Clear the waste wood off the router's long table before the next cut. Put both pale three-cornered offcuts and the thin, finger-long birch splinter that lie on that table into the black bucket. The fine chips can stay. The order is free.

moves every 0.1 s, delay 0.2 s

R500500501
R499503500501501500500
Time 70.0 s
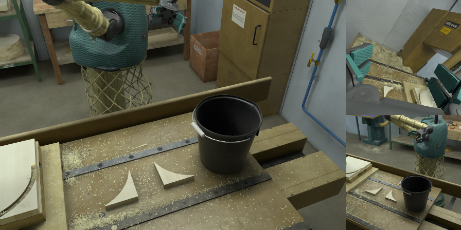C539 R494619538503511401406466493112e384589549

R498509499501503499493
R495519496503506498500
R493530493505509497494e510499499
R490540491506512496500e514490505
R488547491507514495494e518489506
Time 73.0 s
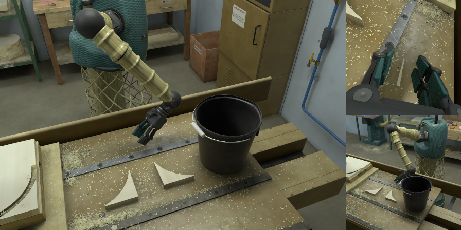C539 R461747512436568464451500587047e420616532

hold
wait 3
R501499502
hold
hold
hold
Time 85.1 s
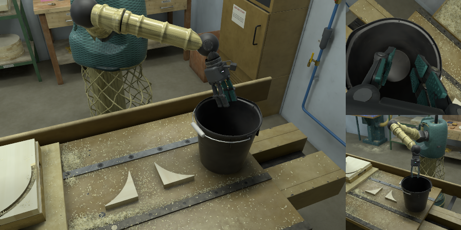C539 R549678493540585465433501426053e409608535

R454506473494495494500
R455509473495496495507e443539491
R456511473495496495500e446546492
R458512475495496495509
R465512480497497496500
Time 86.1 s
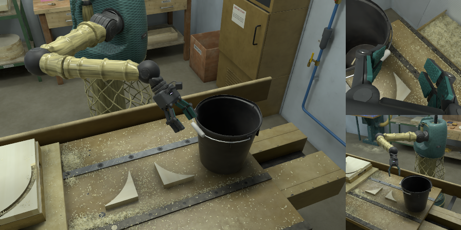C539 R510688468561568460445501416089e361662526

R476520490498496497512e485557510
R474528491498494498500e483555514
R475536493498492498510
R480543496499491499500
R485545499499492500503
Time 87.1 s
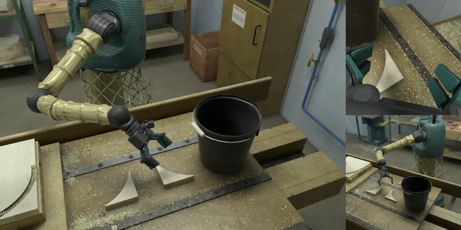C539 R490726459572563472463501407112e347706537

R499534505e496483497
R500526504e500493498
R500517503
R500508503
hold
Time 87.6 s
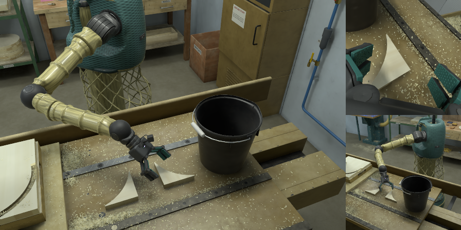C539 R489742460572563471463500407112e343699537

hold
hold
hold
hold
R501501502
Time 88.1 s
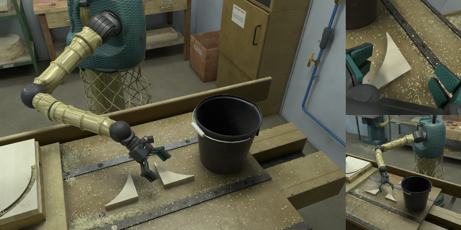C539 R489743460572563471463500407112e343699537

R501502503
hold
hold
hold
R502503502
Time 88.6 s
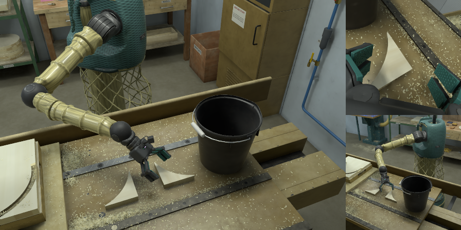C539 R489743460572563472463500407112e343699537

R505506501
R509511500
R512516500
R512518499
R511517499e517471486
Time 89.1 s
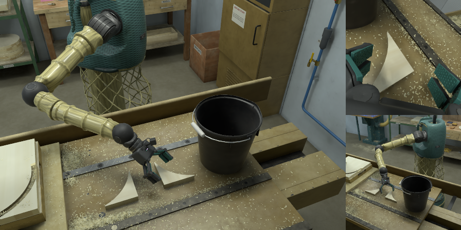C539 R492747460572564472463500407112e345697536

R509516501e519465485
R506513502e517468488
R503509503e513479492
R501505504501500501500e509487495
Re504494498
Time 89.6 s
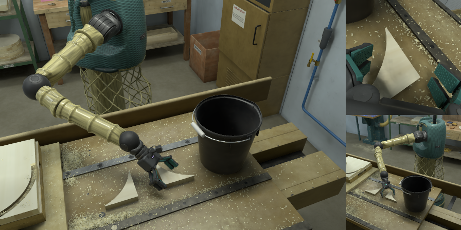C539 R497756458572563471463500407112e354681529

R499499507
hold
R498500507500500500460
R499499506500500500460
R499499506500500500460
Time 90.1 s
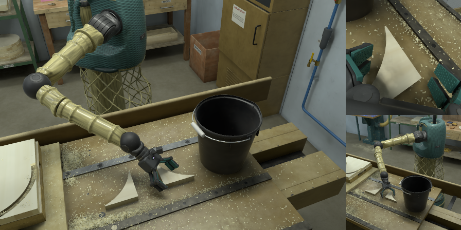C539 R498756458572564472463501407112e355681529

R499499506500499500460
R498500506500499500460
R498500506500500500490
R498500506500500501490
R499500506500500501490
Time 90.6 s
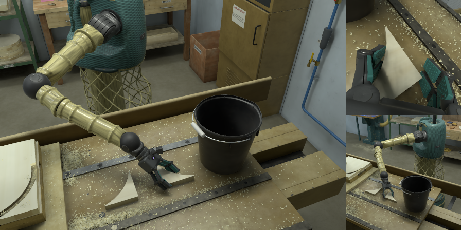C539 R498756458572564472463501407077e354681529

R499500505500500500500
hold
hold
R498500506
hold
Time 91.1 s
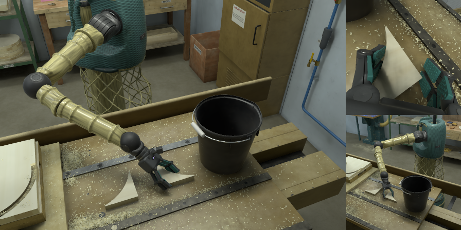C539 R498756458572564472463500407077e355681529

hold
hold
R499496505
R500490504
R500479503500501500500
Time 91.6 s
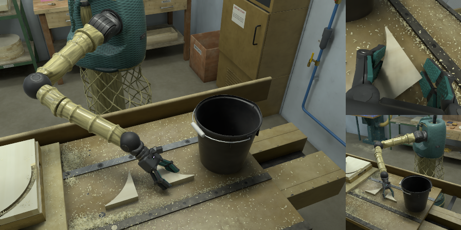C539 R497756459572564472463500407077e354682529

R500469502
R500461502500502500500
R501453501500504500500
R502449500500506500500
R503447500500506500500
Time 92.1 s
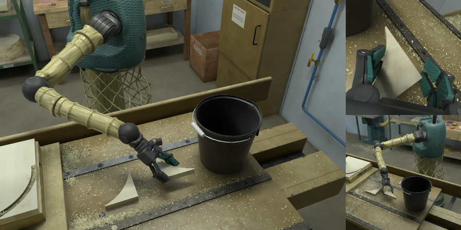C539 R497739457570564469459501409077e350687531

R503446500500506500500
R504447501500507500500
R507448502500508500500
R510448503500508501500
R515449506500508501500
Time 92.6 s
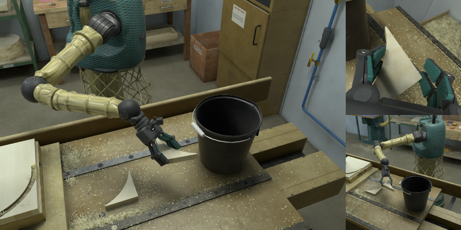C539 R498711455566564460448501415077e352683530

R519451509500508501500
R524455512501508501500
R529459516502507502500
R535465520504505505500e531453493
R539471523506503506500e536453495
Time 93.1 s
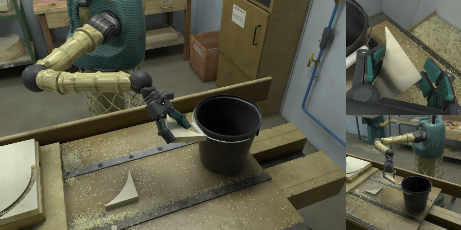C539 R509686460558566452436501423077e363661525

R542480526507502507500
R543484527506501507500
R544490528506501507500
R545495528506501506500
R545499527506500506500e545473505
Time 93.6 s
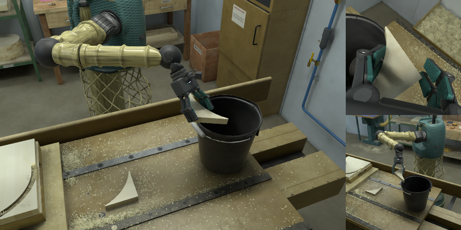C539 R528675472548576456433500426077e382636525

R543502526506500505500e544478506
R538503523505501504500e539487505
R531503518505501504500
R520503509
R510504501503500501500
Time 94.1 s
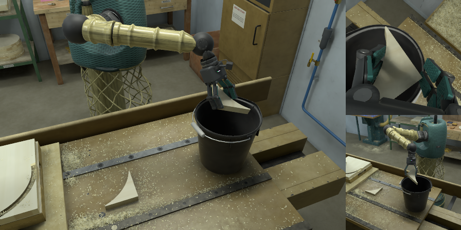C539 R553674489538585464431499427077e413617531

R500506495
hold
R501497503
hold
R503497508
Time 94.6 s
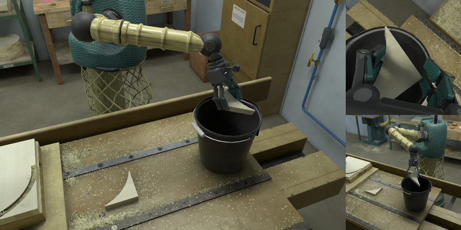C539 R556676488537587467431501427077e417617531

R502503506500500502500
R501511504502500503500
R500523502506501505500
R499534500509501508500
R498544498510501510500
